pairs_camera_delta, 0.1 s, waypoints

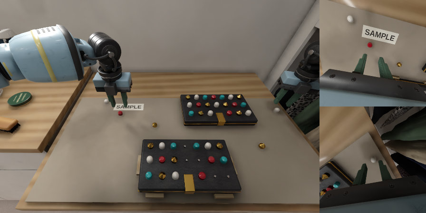R 498 -19 590, -1 69 72, 94 25 -23, 34. L -151 -12 546, 0 70 71, 100 1 -1, 34. Base. Head 0 46. Camera 476, 0 -70 -72

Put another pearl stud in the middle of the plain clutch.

R: position x=+1 y=+0 z=-1 rotation rx=+0.0 ry=-0.4 rz=-0.3 | L: position x=-69 y=-44 z=+50 rotation rx=-0.2 ry=+0.3 rz=+0.2 | base forward=+1 left=-1 turn_left=+0.0 | head pan=+0.4 tilt=-0.1
